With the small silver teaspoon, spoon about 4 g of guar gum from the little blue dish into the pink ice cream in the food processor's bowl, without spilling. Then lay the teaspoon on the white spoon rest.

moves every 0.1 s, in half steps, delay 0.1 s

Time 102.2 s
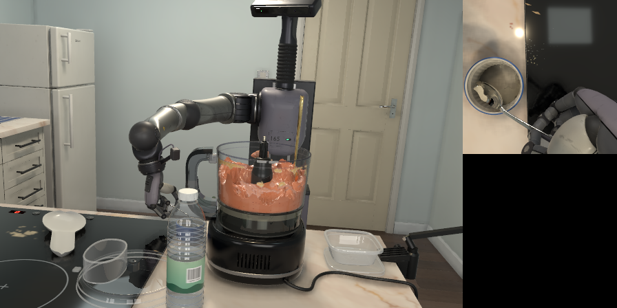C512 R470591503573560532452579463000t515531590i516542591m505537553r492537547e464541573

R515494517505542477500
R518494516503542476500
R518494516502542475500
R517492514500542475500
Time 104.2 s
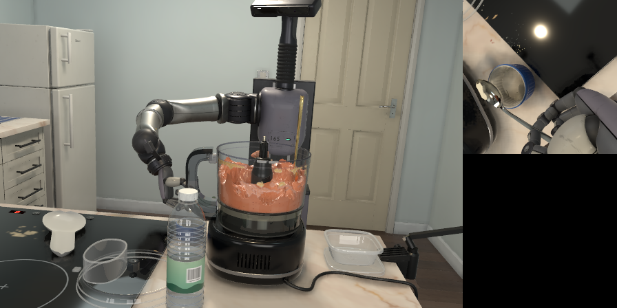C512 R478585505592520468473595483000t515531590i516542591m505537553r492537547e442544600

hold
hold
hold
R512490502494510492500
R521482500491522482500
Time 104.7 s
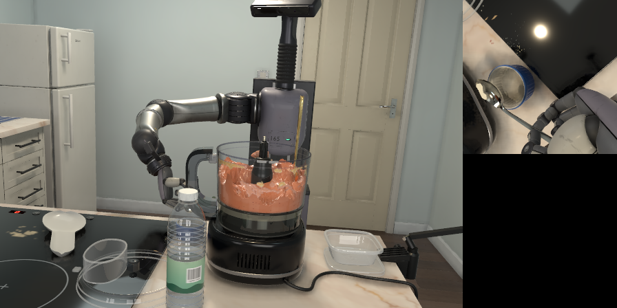C512 R478584505592519467474595483000t515531590i516542591m505537553r492537547e442544600

R527474500487532475500
R529470501486534472500
R530466499484536472500
R531462495486536472500
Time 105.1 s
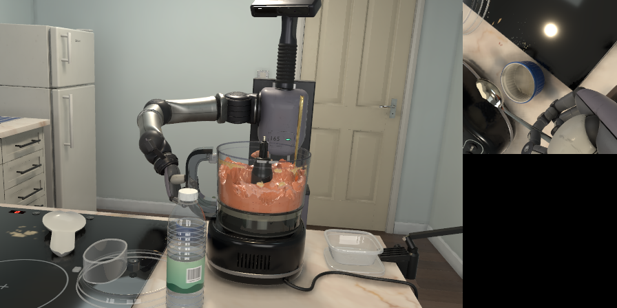C512 R482580504586503449484597479000t515531590i516542591m505537553r492537547e439544606

R532450491485538474500
R531438487486540479500
R535422484488542484500
R534410479489542488500
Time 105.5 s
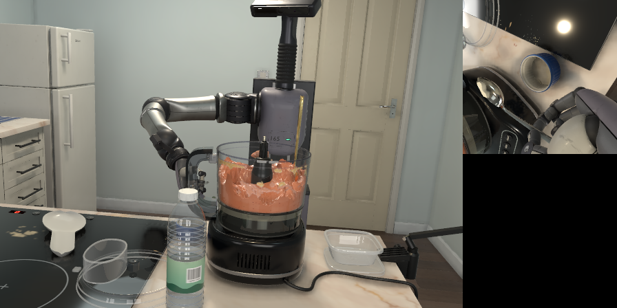C512 R486570502572488432491596475000t515531590i516542591m505537553r492537547e438542610

R537402476490542491500
R538402474492542491500
R542406473494544494500e511480466
R547410471494546494500
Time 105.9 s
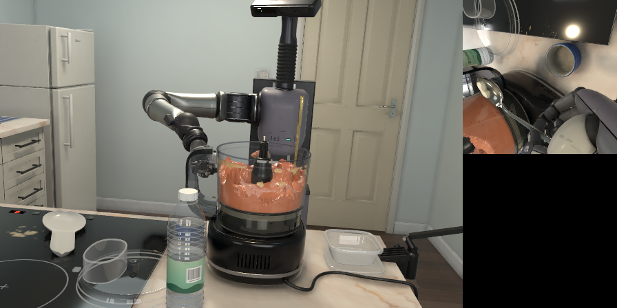C512 R492555497554483418489596473000t515531590i516542591m505537553r492537547e439536606

R557420472495548494500
R565432474497550495500t500507496
R574444477499550497500
R579452481499550497500
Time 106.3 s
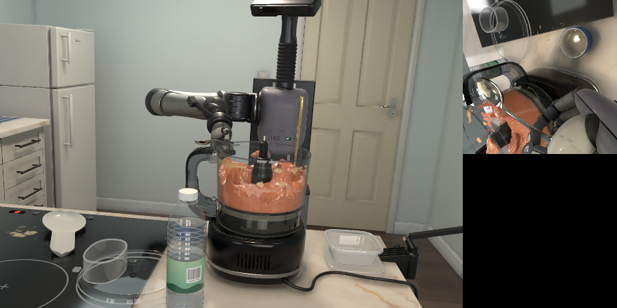C512 R501543493530480407484596475000t515531590i516542591m505537553r492537547e445534594

R584458480501550498500
R584460480501550498500
R586460479503550499500
R587462477503548497500
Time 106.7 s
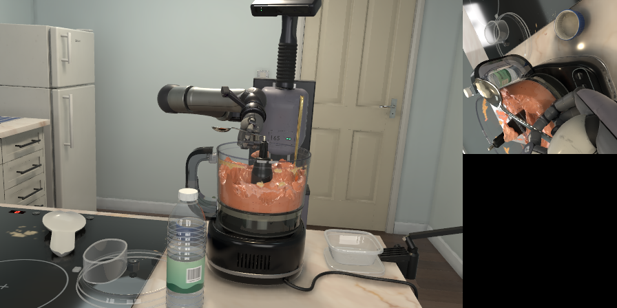C512 R513537489503481402479596480000t515531590i516542591m505537553r492537547e459529577

R582460465509544492500
R576460451517536485500
R561462440524526476500
R545466437527514469500
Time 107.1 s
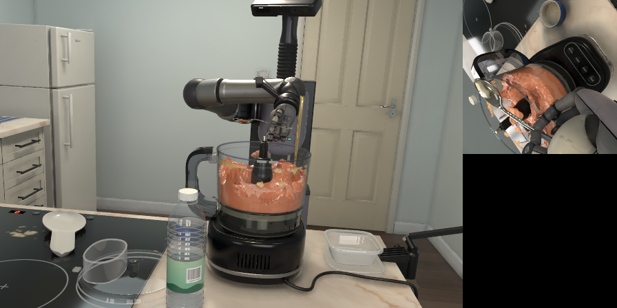C512 R525531481480489403483598493000t515531590i516542591m505537553r492537547e480523566

R528472444527506462500
R514476454521500459500
R505478470518498457500
R499478483514498456500
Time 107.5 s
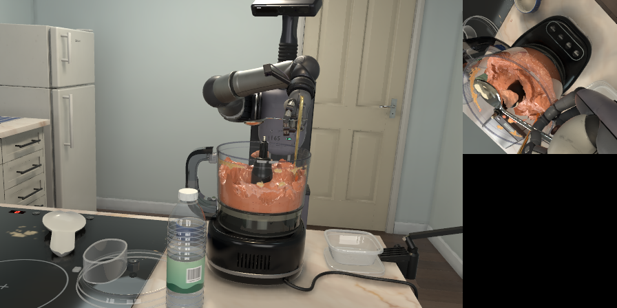C512 R528528473477508403505600507000t515531590i516542591m505537553r492537547e491521563

R496478492510498455500
R493480496508500454500
R492482499507500452500
R492482499507500452500e485514500
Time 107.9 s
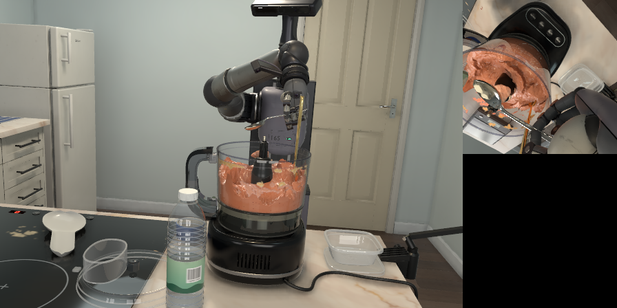C512 R527525471481519404531594513000t515531590i516542591m505537553r492537547e489521563

R489482501508500454500
R488482498508500454500
R485482500506502454500
R482486498506502454500
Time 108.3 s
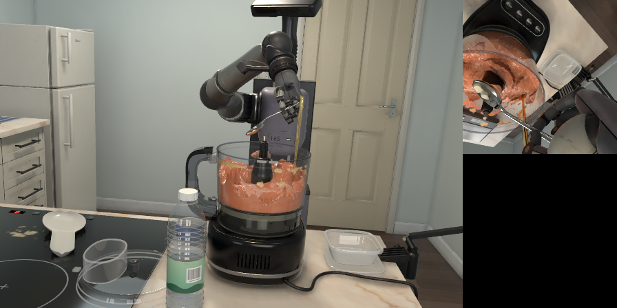C512 R525523471487528405554582517000t515531590i516542591m505537553r492537547e487524563

R479488500506504454500
R476488497506504454500
R476488497507504452500
R474488496507504452500
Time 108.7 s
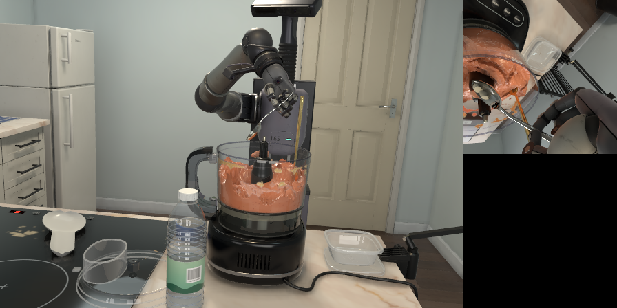C512 R522521470493534406575564518000t515531590i516542591m505537553r492537547e483526564

R473488498504504453500e470510507
R473490498504506453500
R471490497506506454500
R473490498506504454500e474512511
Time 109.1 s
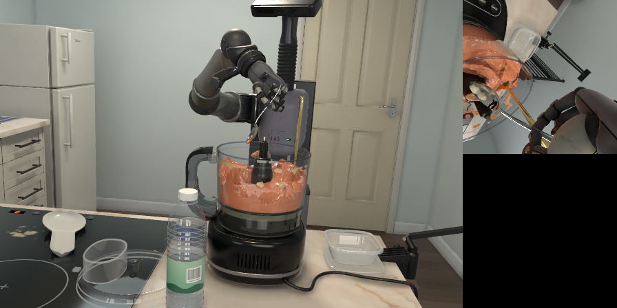C512 R517520470500538408589541517000t514532590i516542591m505537553r492537547e479528565

R473490498506504454500e474510511
R473490498506504454500e470506514
R480492498503504463500
hold
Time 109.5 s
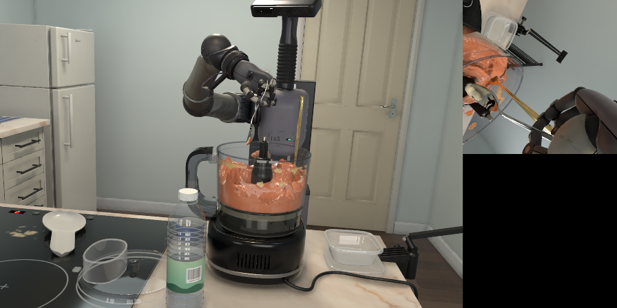C512 R513519469509540409597516516000t514532590i516542591m505537553r492537547e474529567

hold
R503496503501500498500
hold
hold
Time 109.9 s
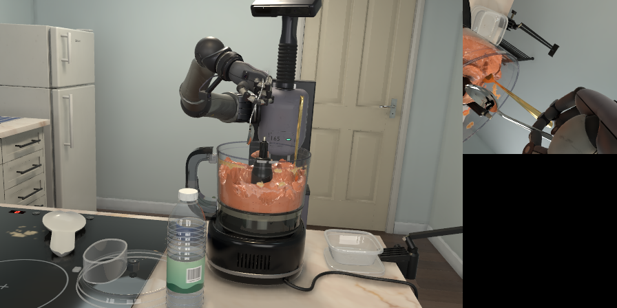C512 R512519469510540409598512516000t514532590i516542591m505537553r492537547e474530567

hold
hold
hold
hold
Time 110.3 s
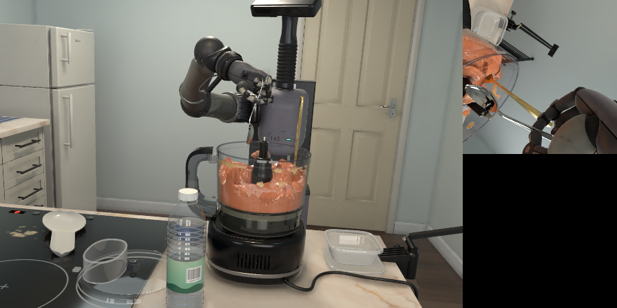C512 R512518469510541409598512516000t514532590i516542591m505537553r492537547e474530567

hold
hold
hold
hold
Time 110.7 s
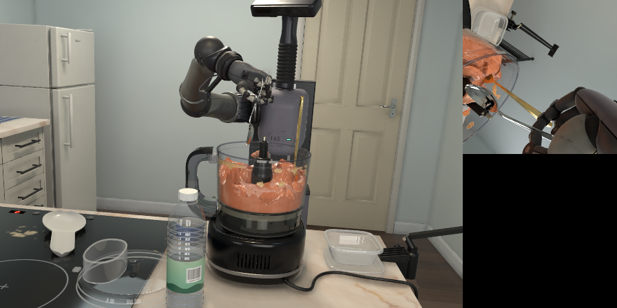C512 R512518469510541409598513516000t514532590i516542591m505537553r492537547e474530567

hold
hold
R507492513501496511500
R513484525504494522500
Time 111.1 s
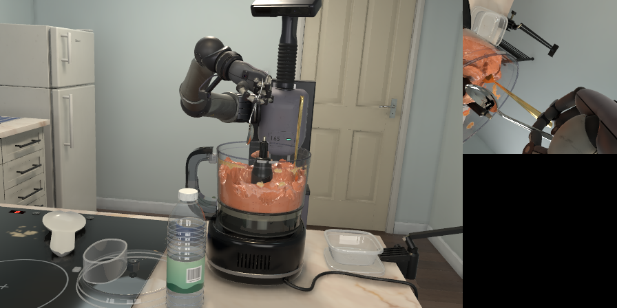C512 R512518469510541409598513516000t514532590i516542591m505537553r492537547e474530567

R518476537506488533500
R519474546507486538500
R516480555506480540500
R512490562504476539500
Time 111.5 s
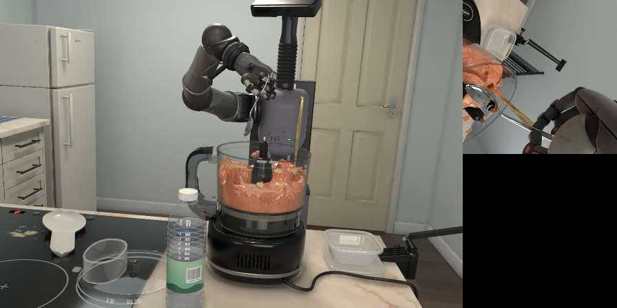C512 R515515475508545411592531524000t514532590i516542591m505537553r492537547e475524568

R507500571503472537500
R502510578501468536500
R499514582500464534500
R497518581500462534500
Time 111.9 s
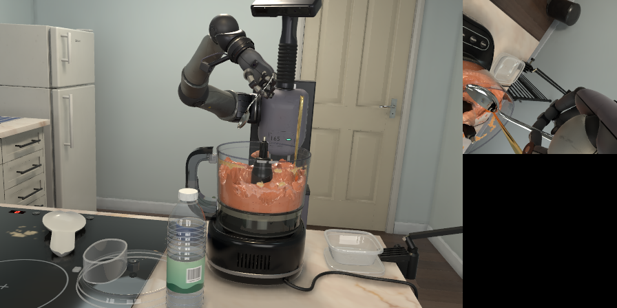C512 R515516487513548413578549539000t514532590i516542591m505537553r492537547e470523571

R492522577500462532500
R486524571500462532500
R470528555500462532500
R451532541500462532500
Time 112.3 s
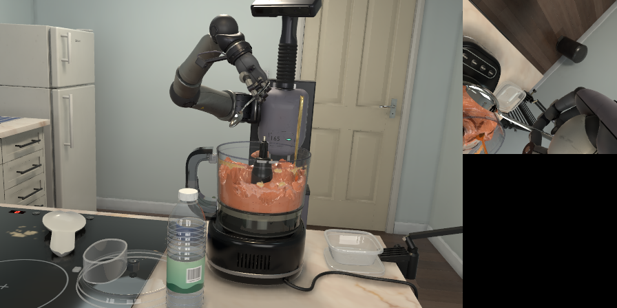C512 R513520499523550417558562553000t514532590i516542591m505537553r492537547e463524575

R434538523499462529500
R420542513499462529500
R413544504499462529500t502507497
R409544503499462531500
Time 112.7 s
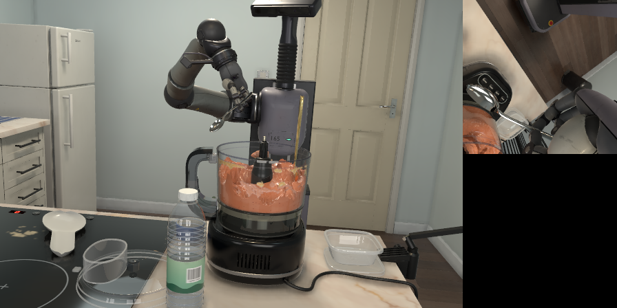C512 R501527502532554422534570563000t514532590i516542591m505537553r492537547e459526578

R409544503499462531500
R409544503499460531500
R409544503499460529500
R408542500499460529500e489494515
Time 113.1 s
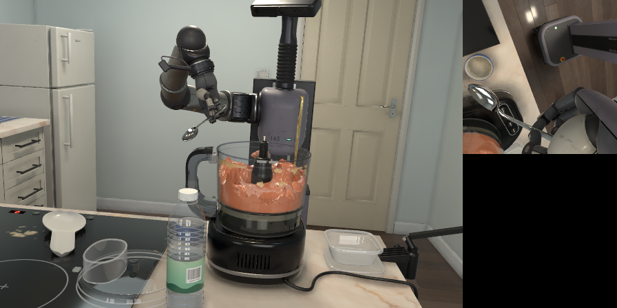C512 R485535502538560430507574567000t515531590i516542591m505537553r492537547e457527580

R410542501497462529500e486490517
R408542500497462530500
R409542503497462530500
R410544501499460531500
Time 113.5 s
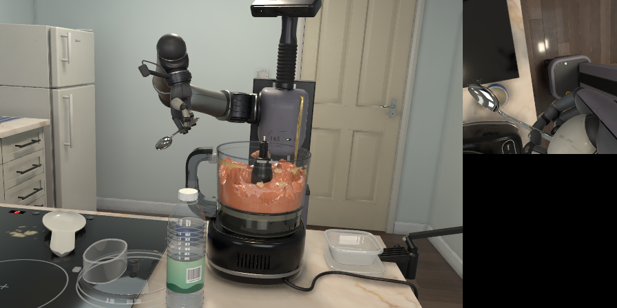C512 R470542502543565438480574564000t515531590i516542591m505537553r492537547e455526582

R410544501499462531500
R410544501499462531500
R410542501497462530500
R410542501497460530500
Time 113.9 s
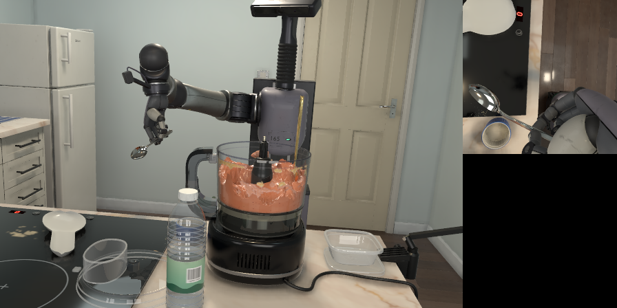C512 R455550502544572447455569556000t515531590i516542591m505537553r492537547e454526583

R411542501497460530500
R411544501499460531500
R411544501499462531500
R410542501497462530500
